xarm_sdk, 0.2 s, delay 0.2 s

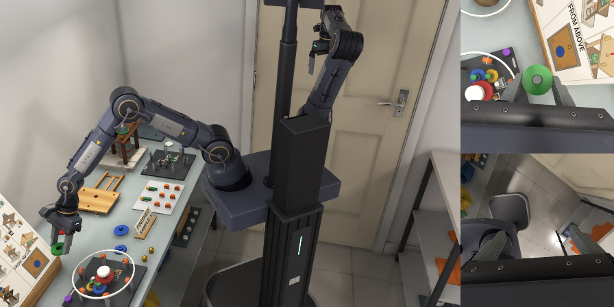R 240 -367 509, 0 0 -100, 0 -100 0, 110. L 52 764 149, -21 36 -91, 86 51 0, 50. Base. Camera -1039 692 1165, 74 -37 -56, -44 -90 2
right.set_servo_cartesian([240.5, -367.2, 509.2, 180.0, 0.1, 0.0])
right.set_gripper_position(850)
left.set_servo_cartesian([52.4, 764.2, 149.1, -180.0, -24.5, 120.9])
left.set_gripper_position(387)
base.move(0.0, 0.0, 0.0)

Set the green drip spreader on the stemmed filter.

right.set_servo_cartesian([240.5, -367.3, 509.2, 180.0, 0.1, 0.0])
left.set_servo_cartesian([143.0, 720.4, 182.3, -179.6, -24.1, 106.1])
left.set_gripper_position(310)
base.move(-0.1, 0.0, 0.0)
